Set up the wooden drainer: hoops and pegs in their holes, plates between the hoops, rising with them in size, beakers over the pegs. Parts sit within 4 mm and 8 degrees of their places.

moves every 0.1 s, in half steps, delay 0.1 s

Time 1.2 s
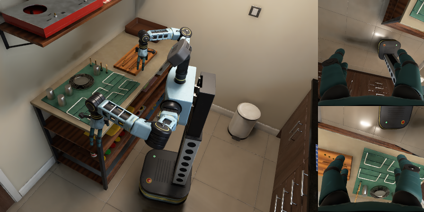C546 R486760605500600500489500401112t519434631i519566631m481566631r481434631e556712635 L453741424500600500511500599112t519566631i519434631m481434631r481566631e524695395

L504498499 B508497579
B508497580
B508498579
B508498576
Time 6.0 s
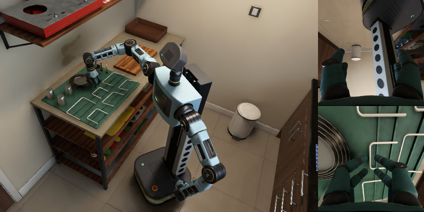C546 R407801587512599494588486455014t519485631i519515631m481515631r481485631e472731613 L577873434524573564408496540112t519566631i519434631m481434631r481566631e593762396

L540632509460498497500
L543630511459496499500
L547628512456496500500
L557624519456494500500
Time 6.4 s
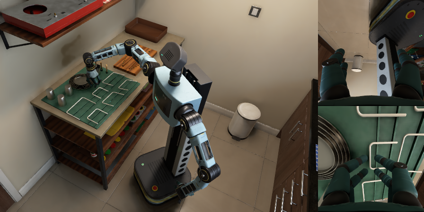C546 R407801587512599494588486455014t519485631i519515631m481515631r481485631e472731613 L585898436524586544407507537112t519566631i519434631m481434631r481566631e591775405

L565618527456494500500
L570600534460494497500
L574580540464494497500
L572558544473494497500
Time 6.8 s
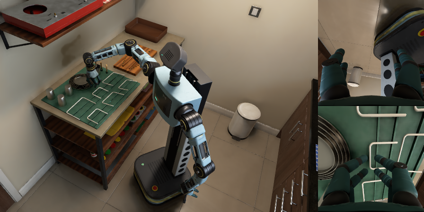C546 R407801587512599494588486455014t519485631i519515631m481515631r481485631e472731613 L595913440524593528406515532112t519566631i519434631m481434631r481566631e589786418

L568542544479494497500
L550526531486496496500
L528514517
hold
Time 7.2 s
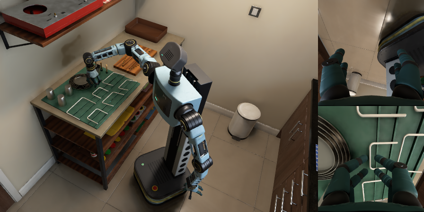C546 R407801587512599493588486455014t519485631i519515631m481515631r481485631e472731613 L604918446525595520406519528112t519566631i519434631m481434631r481566631e589790427

hold
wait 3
R503498499 L501500498
R503498497
hold
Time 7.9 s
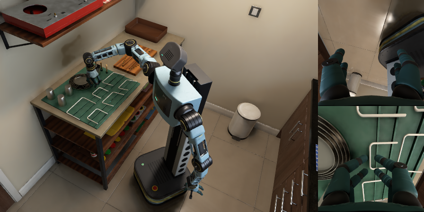C546 R407801587512599493588486455014t519485631i519515631m481515631r481485631e472731613 L604919446525595519406519528112t519566631i519434631m481434631r481566631e589790428

L501502498
hold
hold
hold
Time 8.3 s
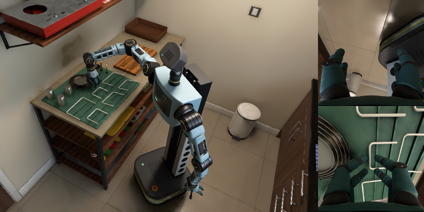C546 R407801587512599493588486455014t519485631i519515631m481515631r481485631e472731613 L604919446525595519406519528112t519566631i519434631m481434631r481566631e589791428

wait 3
R502520496
R499542493500502500500
R499560493
R501564494
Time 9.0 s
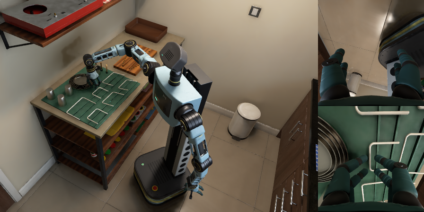C546 R407806586513599493588486454014t519485631i519515631m481515631r481485631e471734612 L604919446525595519406519528112t519566631i519434631m481434631r481566631e589791428

R502552496
R503536499
hold
hold
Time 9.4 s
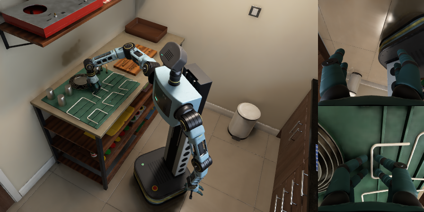C546 R407813586513599493588486454014t519485631i519515631m481515631r481485631e470738611 L604919446525595519406519528112t519566631i519434631m481434631r481566631e589791428

hold
hold
Rt500506500i500495500m500495500r500505500
hold
Rt500506500i500495500m500495500r500505500
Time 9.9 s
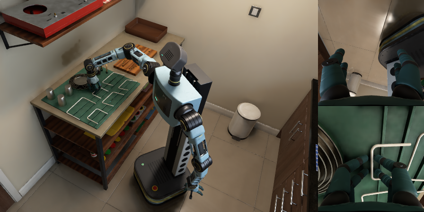C546 R407814586512599493588486454006t519489631i519512631m481512631r481488631e470738611 L604919446525595519406519528112t519566631i519434631m481434631r481566631e589791428

Rt500506500i500495500m500495500r500505500
Rt500501500i500499500m500495500r500505500
Rt500503498i500496498m500496498r500503498
Rt500507496i500488495m500490495r500510495
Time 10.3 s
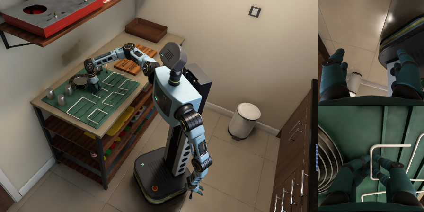C546 R407814586512599493588486454003t519492631i519511631m481509631r481491631e470738611 L604919446525595519406519528112t519566631i519434631m481434631r481566631e589791428

Rt500512494i500482491m500484491r500516491
Rt500512494i500481491m500483491r500517491
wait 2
Rt500511495
hold
R501496498
R501492498
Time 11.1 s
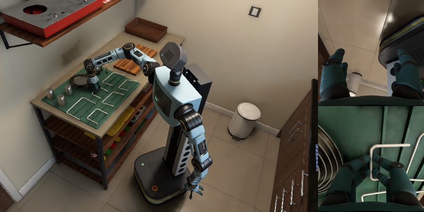C546 R407814586512599493588486454000t519493631i519509631m481508631r481492630e470738611 L604919446525595519406519528112t519566631i519434631m481434631r481566631e589791428

R501486498
R502480501
R502472501
R503468499
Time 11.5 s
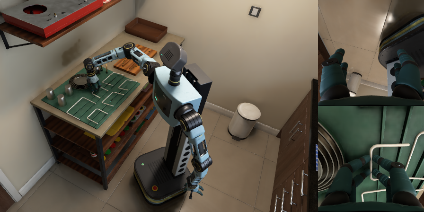C546 R407811586512599493588486454000t519493631i519509631m481508631r481492630e471737612 L604919446525595519406519528112t519566631i519434631m481434631r481566631e589791428

R503468499
R503472499
R500480500
R501488498
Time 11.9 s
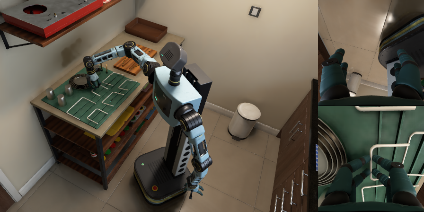C546 R407806586512599493588486454000t519493631i519509631m481508631r481492630e471734612 L604919446525595519406519528112t519566631i519434631m481434631r481566631e589791428

hold
hold
hold
R503478499
R503456499
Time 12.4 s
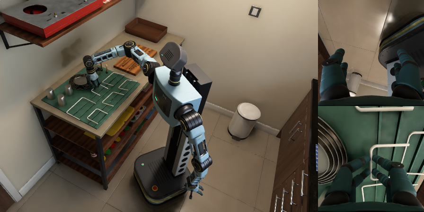C546 R407806586512599493588486454000t519493631i519509631m481508631r481492630e471734612 L604919446525595519406519528112t519566631i519434631m481434631r481566631e589791428

R502434501
R502422501
R503430499
R503446499
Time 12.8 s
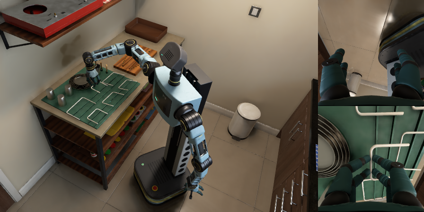C546 R407796586512599493588486454000t519493631i519509631m481508631r481492630e472730613 L604919446525595519406519528112t519566631i519434631m481434631r481566631e589791428

R503470499
hold
hold
hold
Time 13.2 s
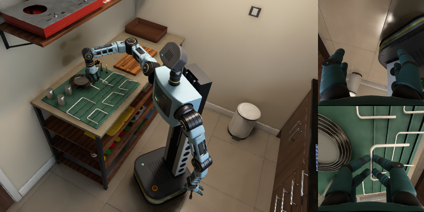C546 R407790586512599493588486454000t519493631i519509631m481508631r481492630e473729613 L604919446525595519406519528112t519566631i519434631m481434631r481566631e589791428

hold
B498498497
B491491487
B480483474
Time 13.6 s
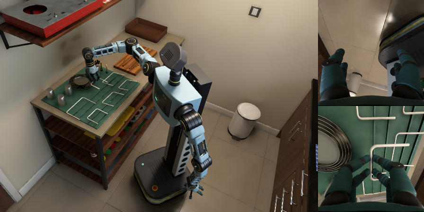C546 R408790589512599494587486453000t519493631i519509631m481508631r481492630e475729616 L604919446526595519406519529112t519566631i519434631m481434631r481566631e588791429

B470475461
B462468451
B457463443
R501500503 B454462439
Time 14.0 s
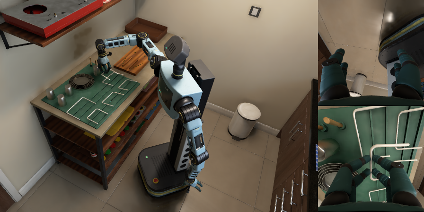C546 R430790628511599492579486441000t519493631i519509631m481508631r481492630e499728645 L603919459528595515411519542112t519566631i519434631m481434631r481566631e585791444

Ri500481490r500516492 B453462439
B455463442
B461467448
B468473458
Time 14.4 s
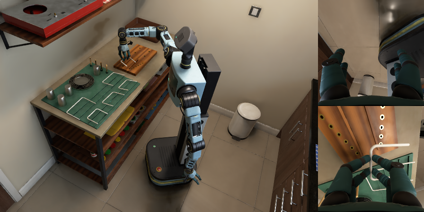C546 R467791675509599489567486427000t519493631i519509631m481508631r481492630e534729675 L603918475530595509421519558112t519566631i519434631m481434631r481566631e583791462

B477481470
B488489483
hold
hold
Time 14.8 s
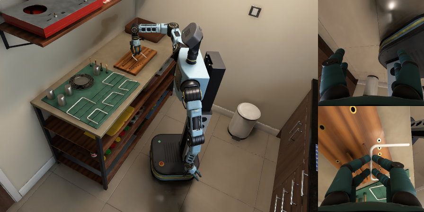C546 R476790684509599489563486424000t519493631i519509631m481508631r481492630e547729684 L604919479530595508424519562112t519566631i519434631m481434631r481566631e583791468

hold
hold
hold
hold
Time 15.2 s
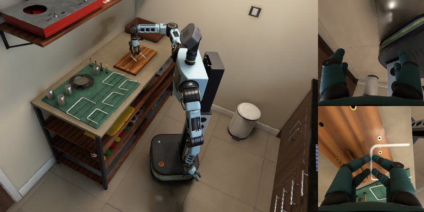C546 R475790683509599489563486424000t519493631i519509631m481508631r481492630e546729684 L604919478531595508424519562112t519566631i519434631m481434631r481566631e583791468

hold
Rt500510496
hold
hold
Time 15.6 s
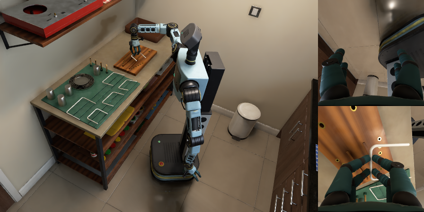C546 R475790683509599489563486424000t519492631i519509631m481508631r481492630e547729684 L604919478531595508424519562112t519566631i519434631m481434631r481566631e583791468

hold
R500496498500494508500
R496492496498486516500
R492488494495476524500
R492486492495470530500
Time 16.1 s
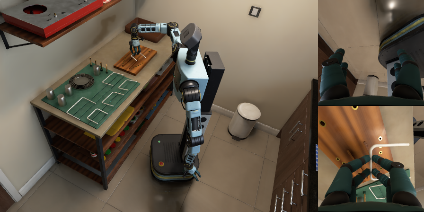C546 R475790683504599489568489427000t519492631i519509631m481508631r481492630e549725684 L604919478531595508424519562112t519566631i519434631m481434631r481566631e583791468

R490484492495468534500
R490484494495468536500
R488484494495466538500
R488486494493466538500
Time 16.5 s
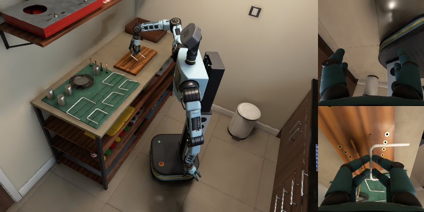C546 R473788682488598486581501441000t519492631i519509631m481508631r481492630e554716683 L604919478531595508424519562112t519566631i519434631m481434631r481566631e583791468

R488484494493466538500
R488486494495466536500
R488486494495466536500
R488486494495466536500
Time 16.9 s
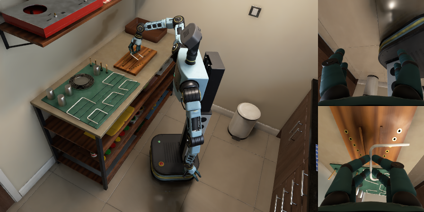C546 R470785681469592477589520460000t519492631i519509631m481508631r481492630e559713683 L604919478531595508424519562112t519566631i519434631m481434631r481566631e583791468

R488486494493466538500
R488486494493466538500
R488488494495468538500
R490490492495468538500
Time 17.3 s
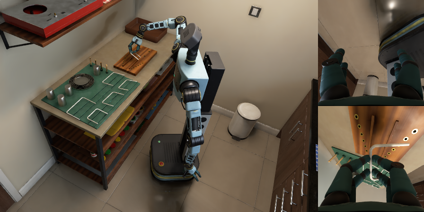C546 R467783680457585468590536474000t519492631i519509631m481508631r481492630e563715683 L604919478531595508424519562112t519566631i519434631m481434631r481566631e583791468

R492492492493468538500
R494494492493468538500
R494496492493468538500
R494498492493468538500
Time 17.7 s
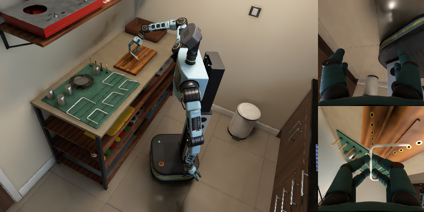C546 R466782679446571455582556490000t519492631i519509631m481508631r481492630e565719683 L604919478531595508424519562112t519566631i519434631m481434631r481566631e583791468

R494498490493468538500
R494498490493468538500
R496498492493468540500
R494498492493468540500
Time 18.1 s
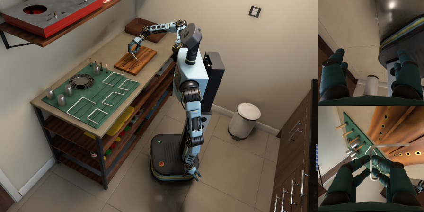C546 R465782677442559444571570501000t519492631i519509631m481508631r481492630e564724684 L604919478531595508424519562112t519566631i519434631m481434631r481566631e583791468

R494498492493468540500
R494498490493468538500
R494498490491470538500
R494498492491470538500
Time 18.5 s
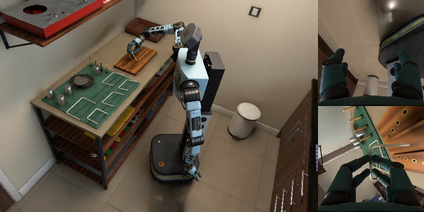C546 R464781676442543431553585509000t519492631i519509631m481508631r481492630e559728685 L604919478531595508424519562112t519566631i519434631m481434631r481566631e583791468

R492498492493468540500
R492498490493468540500
R492498490493468538500
R492500488493470536500
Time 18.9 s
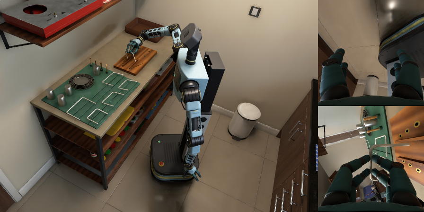C546 R462781674449526418528595513000t519492631i519509631m481508631r481492630e549733684 L604919478531595508424519562112t519566631i519434631m481434631r481566631e583791468

R492508486493474532500
R491518480495480526500
R489532476
R489540472
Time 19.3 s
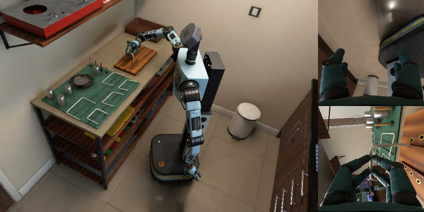C546 R461783671457516411511599512000t519492631i519509631m481508631r481492630e540738682 L604919478531595508424519562112t519566631i519434631m481434631r481566631e583791468

R493536476500498502500
R495528482
hold
R500506494
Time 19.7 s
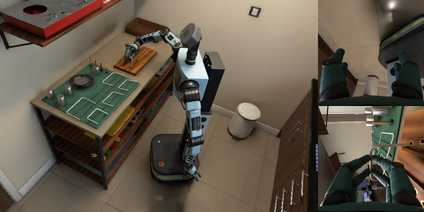C546 R459788668458515411510599512000t519492631i519509631m481508631r481492630e537741681 L604919478531595508424519562112t519566631i519434631m481434631r481566631e583791468

hold
hold
hold
hold
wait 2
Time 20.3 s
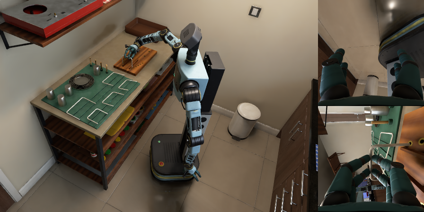C546 R459789668458515411510599512000t519492631i519509631m481508631r481492630e537741681 L604919478531595508424519562112t519566631i519434631m481434631r481566631e583791468

R500500496
R500504494
R498508490
R498508490
R498508488
R498506490
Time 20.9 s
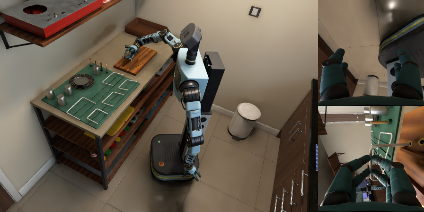C546 R459790667457515411510599512000t519492631i519509631m481508631r481492630e537741680 L604919478531595508424519562112t519566631i519434631m481434631r481566631e583791468

R500506492
R500504494
R500504494
hold
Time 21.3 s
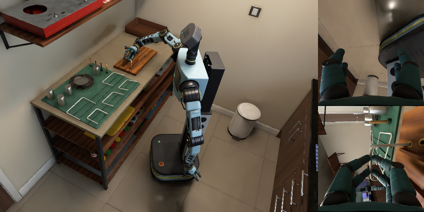C546 R458791666457515411510599512000t519492631i519509631m481508631r481492630e536742680 L604919478531595508424519562112t519566631i519434631m481434631r481566631e583791468

R500502496
R500502498
R500504500498500500500
hold
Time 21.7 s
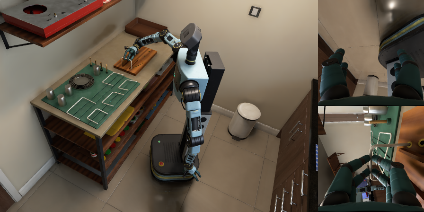C546 R458792666458515411510599512000t519492631i519509631m481508631r481492630e536742680 L604919478531595508424519562112t519566631i519434631m481434631r481566631e583791468

R502504500
hold
R502504498
R502506498
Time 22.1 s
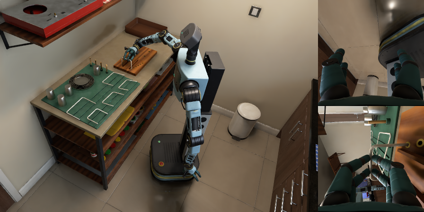C546 R458793666458515411510599511000t519492631i519509631m481508631r481492630e535743679 L604919478531595508424519562112t519566631i519434631m481434631r481566631e583791468

R504510498502500502500
R504512498504500504500
R506512496504500506500
R506512496
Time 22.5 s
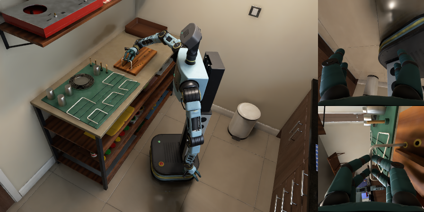C546 R459795666457515411508599513000t519492631i519509631m481508631r481492630e535744679 L604919478531595508424519562112t519566631i519434631m481434631r481566631e583791468

R506512496502500504500
R504508498502500504500
hold
hold
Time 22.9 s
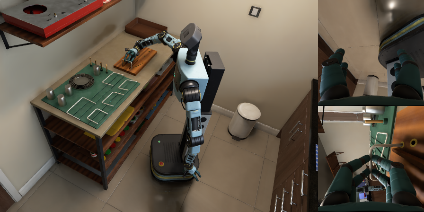C546 R459797665457515411506599513000t519492631i519509631m481508631r481492630e535745679 L604919478531595508424519562112t519566631i519434631m481434631r481566631e583791468

hold
Rt500509496i500485493m500486493r500513494
Rt500503499i500494498m500495498r500505498
Rt500499500i500501500m500501500r500499500
Rt500497500i500503500m500503500r500497500
Rt500495500i500505500m500504500r500495500
Rt500490500i500509500m500509500r500491500
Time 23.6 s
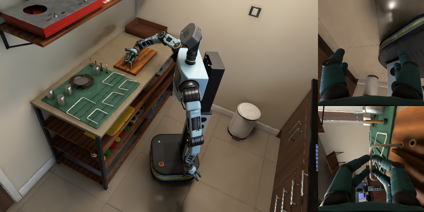C546 R459797665457515411506599514006t519490631i519512631m481511631r481489631e535745679 L604919478531595508424519562112t519566631i519434631m481434631r481566631e583791468

Rt500493500i500507500m500507500r500494500
Ri500503500m500504500r500496500
hold
hold
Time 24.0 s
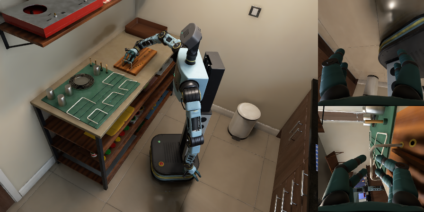C546 R459797665457515411506599514020t519482631i519518631m481518631r481483631e535745679 L604919478531595508424519562112t519566631i519434631m481434631r481566631e583791468

hold
R508498512
R515496528
R521478541
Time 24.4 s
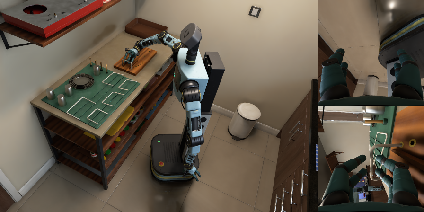C546 R460797667457515411506599514020t519482631i519518631m481518631r481482631e534745679 L604919478531595508424519562112t519566631i519434631m481434631r481566631e583791468

R523454543
R521420539
R517394531
R511376518
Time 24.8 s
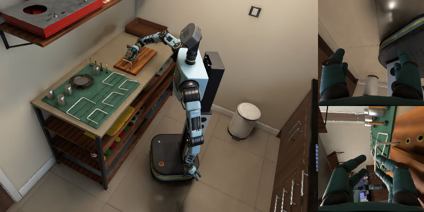C546 R463789674457515411506599514020t519482631i519518631m481518631r481482631e539740681 L604919478531595508424519562112t519566631i519434631m481434631r481566631e583791468

R508372508
R506386502
R504410500
R502442498
